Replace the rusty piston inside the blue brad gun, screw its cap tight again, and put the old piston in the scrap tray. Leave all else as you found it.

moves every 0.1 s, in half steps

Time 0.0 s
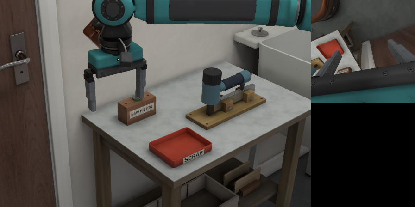C529 R480643503500600500415500447110

R502498499
R509498507501506502500
R518498519500516506500
R537498542499534513500
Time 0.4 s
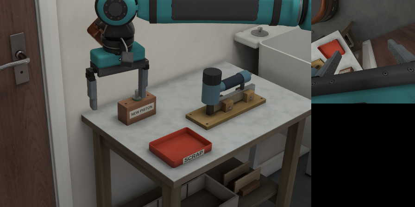C529 R481643505499600500413499450110

R556500567499552520500
R572502586499568526500
R579502599498578529500
R580502603497580531500
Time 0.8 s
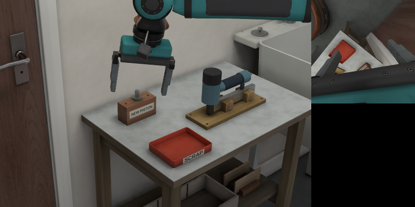C529 R493644521483599502402483492110

R582504606497580531500
R584502606495580532500
R584502607495580532500
R586502607493580534500
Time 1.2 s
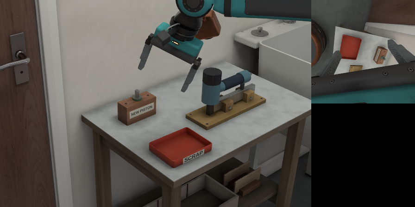C529 R506645537469595509412468534110

R585502609493578534500
R587500609492578537500
R585500609492576537500
R587500609490576538500
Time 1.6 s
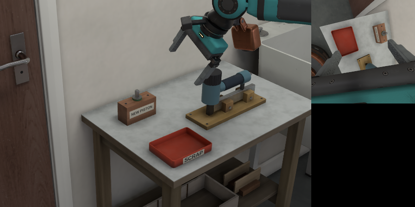C529 R520646557456587522446455571110

R586500611491574540500
R588502611492574541500
R588500611492572543500
R587500609492570543500
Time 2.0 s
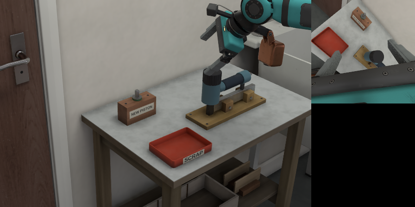C529 R535646577448576538495453588110

R584498606492566543500
R571498589494554536500
R555500567498540529500
R534498541500524517500
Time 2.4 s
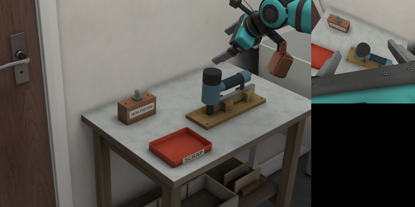C529 R549647594447565554538461584110

hold
hold
hold
hold
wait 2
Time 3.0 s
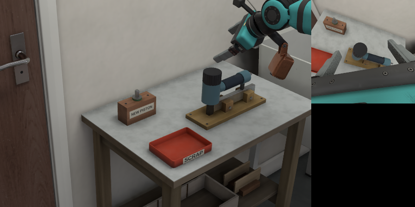C529 R550646595447564556541462583110

hold
R501496497
hold
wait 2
R499506503492502496472
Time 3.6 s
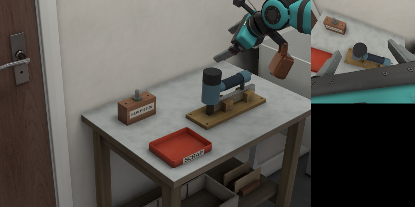C529 R550646595447564556541462583110

R496514506485506493500
R492528512471510485500
R488540515459512477500
R485548518451516471500
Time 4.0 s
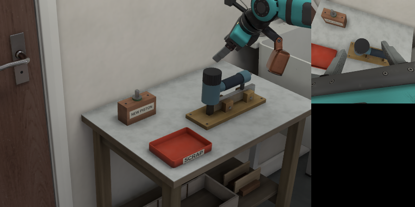C529 R549652597458579545543473586082

R486552520448518468500
R486554520446520464500
R488552519446522464500
R487548517450522463500
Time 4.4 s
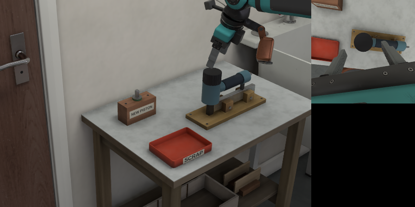C529 R546660601478595524549489587082

R488542515455520465500
R492532512464516471500
R495524508475512479500
R499512503487506488500
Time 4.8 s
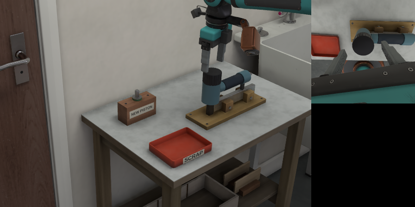C529 R544667603499600501558500582082

hold
R502498499497500499500
R502498499
hold
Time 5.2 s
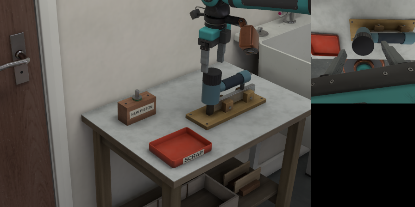C529 R544667603500600500558500582082

hold
hold
R501506497
R503516497
R503530497
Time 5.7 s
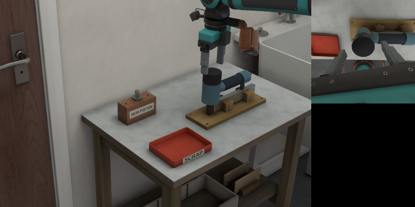C529 R544669603500600500558500582082

R503542497
R501542497
R503538497
R501526497
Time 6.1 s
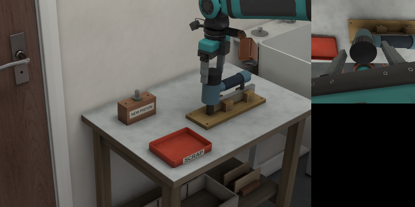C529 R545677603500600500558500582082

R501516497
hold
hold
R502498499
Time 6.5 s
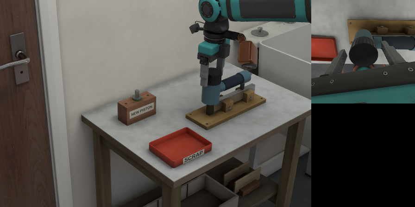C529 R545678603500600500558500582082

R502498499500500500460
R502498499500500500460
R502498499500500500460
R502498499500500500490
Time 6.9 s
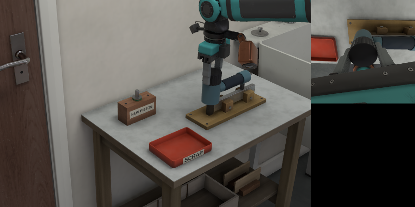C529 R545678603500600500558500582055

R501498497500488500490
R501498497500462500490
R501498497500430500500
R501498497501396502500
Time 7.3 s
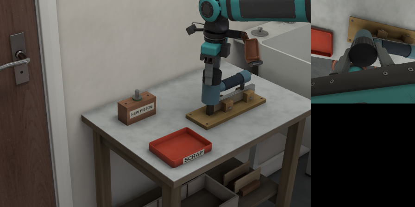C529 R545678603500600500534500594055

R502496499501376502500
R502496499501366502500
R501498497501366502500
R501498497501366502500
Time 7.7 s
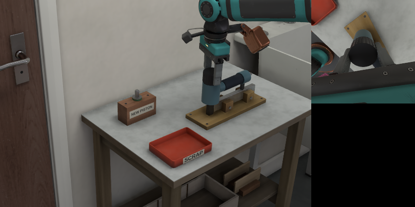C529 R545678603500600500455500590055

R501498497501366502500
R501498497501366502500
R501498497501366502500
R501498497501366502500
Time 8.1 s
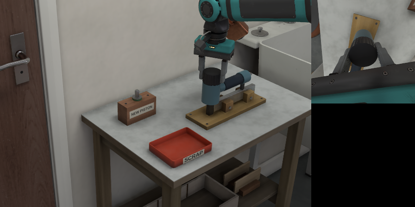C529 R545678603500600500404500528055

R501498497501366502500
R501498497500366500500
R501498497500366500500
R501498497500366500500
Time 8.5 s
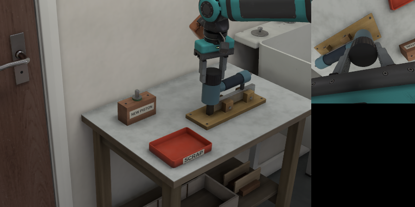C529 R545678603500600500410500457055

R501498497500366500500
R501498497500366500500
R501498497500366500500
R501498497500366500500
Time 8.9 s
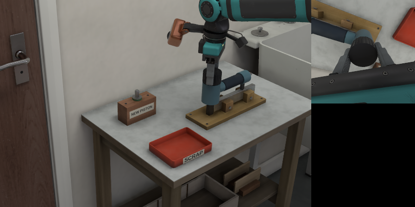C529 R545678603500600500471500404055

R501498497500366500500
R501498497500366500500
R501498497500366500500
R501498497500366500500
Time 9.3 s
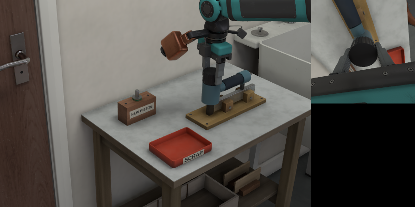C529 R545678603500600500559500419055

R501498497500366500500
R501498497500366500500
R501498497500366500500
R501498497500366500500
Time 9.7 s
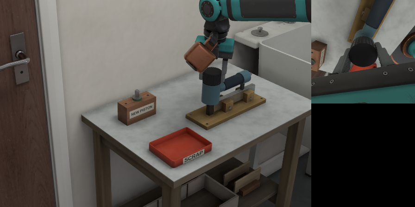C529 R545678603500600500599500489055

R501498497500376500500
R501498497500396500500
R501498497500428500500
R501498497500462500500
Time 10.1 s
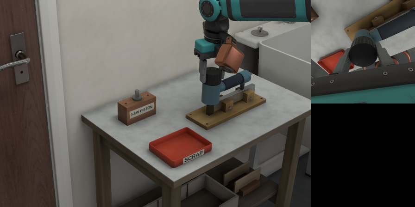C529 R545678603500600500589500546055

hold
hold
hold
R501498497500500500513
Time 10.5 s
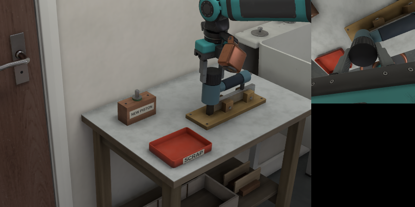C529 R545678603500600500587500549055

hold
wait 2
R502498499500504500500
R502498499500526500500
R502498499500554500500
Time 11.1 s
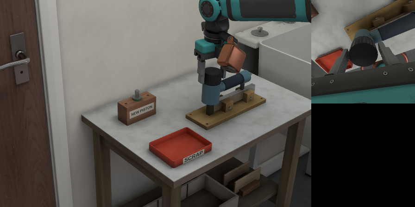C529 R545678603500600500589500546068

R502498499500588500500
R502498499500612500500
R502498499500628500500
R502498499500632500500
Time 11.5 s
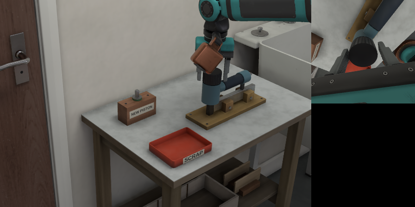C529 R545678603500600500599500485068

R501498497500634500500
R501498497501634502500
R501496497501634502500
R502496499501634502500
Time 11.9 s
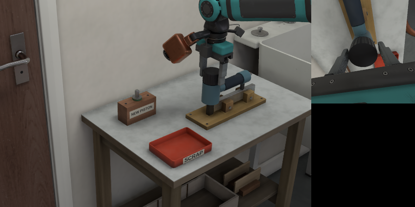C529 R545678603500600500564500423068

R500498500500634500500
R500498500500634500500
R501498497500634500500
R501498497502634499500
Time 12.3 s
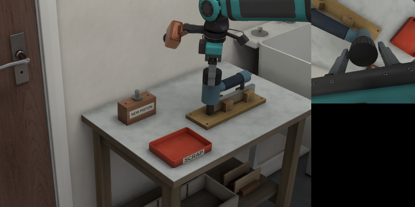C529 R545678603500600499477499403068

R501498497502634499500
R502498499502634499500
R502498499500634500500
R502498499500634500500
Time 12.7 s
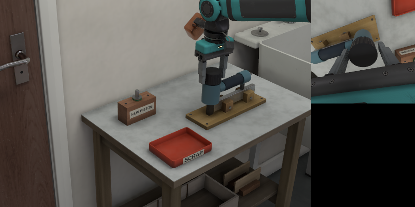C529 R545678603500600500412500452068

R502498499500634500500
R502496499500634500500
R501496497500634500500
R499498498499634498500
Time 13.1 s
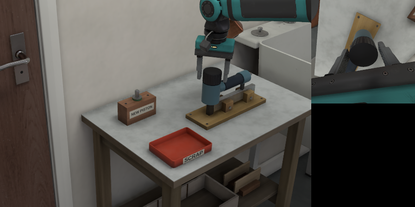C529 R545678603499600500405499532068

R499498498499634498500
R500498500499634498500
R502498499500634500500
R502498499500634500500
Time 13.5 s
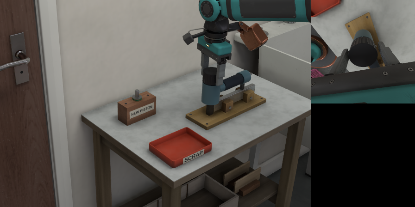C529 R545678603500600500451500587068

R502498499500634500500
R501498497498630501500
R501498497498614501500
R502498499498590501500
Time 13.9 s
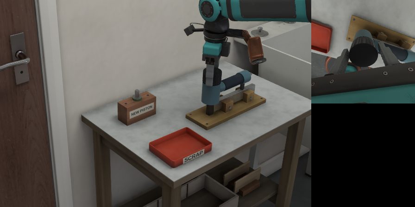C529 R545678603500600500537500593068

R502498499500554500500
R502498499500524500500
hold
R501498497500500500460
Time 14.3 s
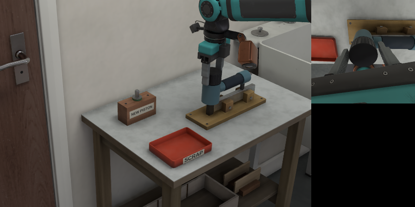C529 R545678603500600500558500581068

R502498499500500500460
R502498499500500500460
R501498497500500500490
R501498497500494500490
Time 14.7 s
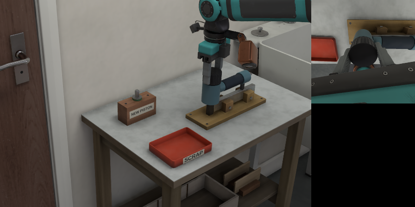C529 R545678603500600500558500581055

R501496497500474500490
R501496497500446500500
R501496497500412500500
R501494497500388500500
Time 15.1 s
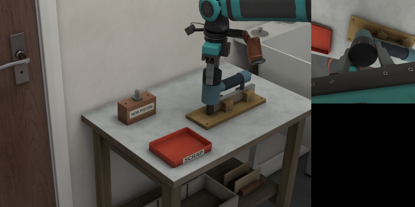C529 R545678603500600500525500597055

R501494497500372500500
R501494497500366500500
R501492497500366500500
R501492497500366500500
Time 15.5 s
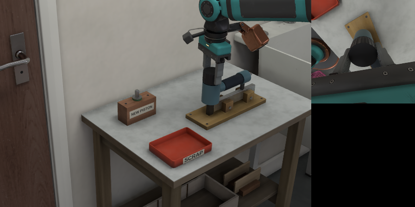C529 R545678603500600500447500585055

R501492497500366500500
R501492497500364500500
R501492497500364500500
R501492497500364500500
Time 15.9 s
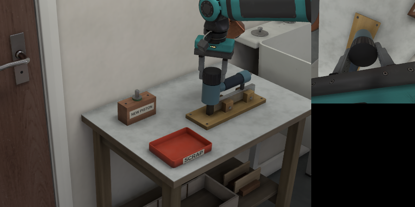C529 R545678603500600500404500528055

R501492497500366500500
R501492497500366500500
R501492497500366500500
R501492497500364500500
